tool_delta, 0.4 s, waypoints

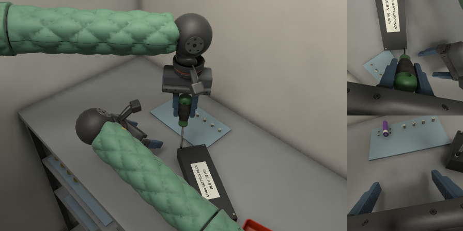R -59 646 633, 52 66 54, 72 0 -70, 100. L 45 505 579, -1 100 0, -100 -1 4, 31. Base. Camera 698, 2 67 74, 100 -4 0

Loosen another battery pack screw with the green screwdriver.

R500500501 L500502503501500573469 B500500500
